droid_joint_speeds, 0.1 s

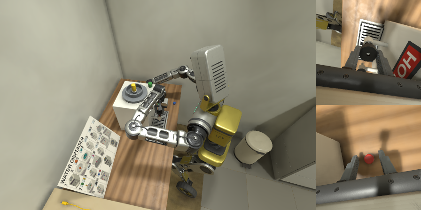R joints 87 20 -116 59 -92 36 -154, 660 -130 47, 49 18 -85, 34 -94 0, 47. L joints 98 25 -85 114 -79 95 20, 346 43 224, 0 0 -100, 94 34 0, 38. Torso joints 347. Base. Camera 7 610 1066, 34 -55 -76, -86 -51 -1

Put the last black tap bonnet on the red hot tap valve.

[0.00, 0.00, 0.00, 0.00, 0.00, 0.00, 0.00, 0.57, -0.04, -0.01, -0.04, 0.01, -0.05, -0.03, 0.01, 0.75, 0.000, 0.000, 0.000, 0.00]
